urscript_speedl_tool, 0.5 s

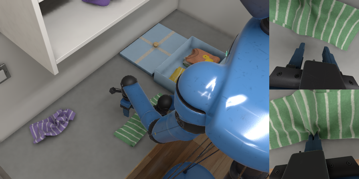R 121 1313 805, -17 97 15, 64 -1 76, 2. L -9 1257 838, 0 100 0, -49 0 -87, 49. Base. Camera 1333, 1 79 61, 100 -1 0

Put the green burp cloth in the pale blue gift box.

speedl(in_tool([-0.001, 0.000, -0.001, 0.01, 0.20, 0.01]), a=5) # right
rq_move(244) # right
speedl(in_tool([0.034, -0.099, 0.045, -0.01, 0.00, 0.32]), a=5) # left
rq_move(122) # left
set_base([0.000, 0.000, 0.000])
